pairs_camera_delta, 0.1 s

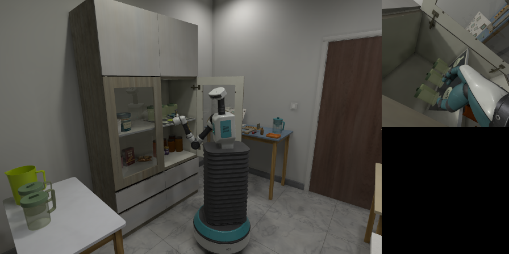R -219 -133 2134, -76 -22 62, 65 -18 74, 44, tips 15 17 124, 24 76 125, 6 76 125, -10 40 66, -21 39 60. Base. Camera 1558, -1 -97 -23

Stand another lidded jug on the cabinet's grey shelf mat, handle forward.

position x=+1 y=+0 z=+2 rotation rx=-0.1 ry=+0.1 rz=+0.0 grip=-1 thumb thumb_x=+0 thumb_y=+0 thumb_z=+0 index index_x=+0 index_y=+0 index_z=+0 middle middle_x=+0 middle_y=+0 middle_z=+0 ring ring_x=+0 ring_y=+1 ring_z=-1 little little_x=+0 little_y=+0 little_z=+0 | base forward=+0 left=+50 turn_left=+3.0
